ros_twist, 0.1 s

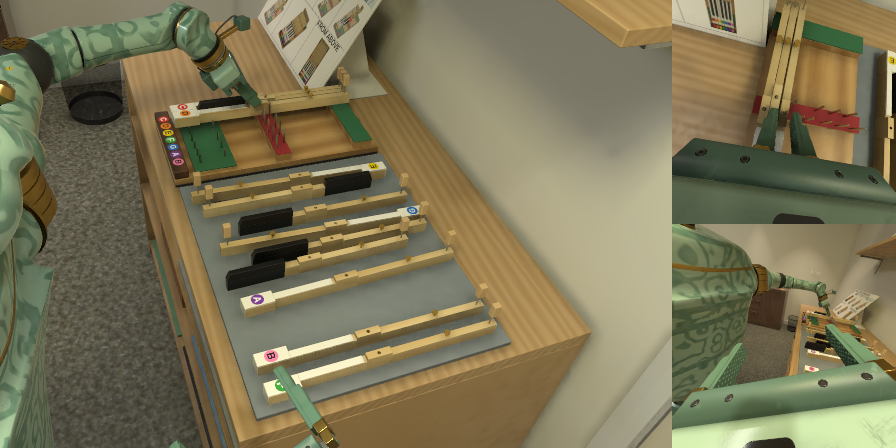R 395 -62 241, -41 91 -7, 83 41 38, 110. L 436 744 82, 59 15 -79, 26 -97 0, 18. Base. Camera 399 -382 814, 15 71 -69, 99 -12 10

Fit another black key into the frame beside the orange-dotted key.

right_twist: {linear: {x: 0.000, y: 0.000, z: 0.000}, angular: {x: 0.00, y: 0.00, z: 0.00}}
right_gripper: {position: 0.110}
left_twist: {linear: {x: 0.035, y: -0.090, z: 0.082}, angular: {x: 0.00, y: 0.00, z: 0.00}}
left_gripper: {position: 0.024}
cmd_vel: {linear: {x: 0.000, y: 0.000}, angular: {z: 0.00}}
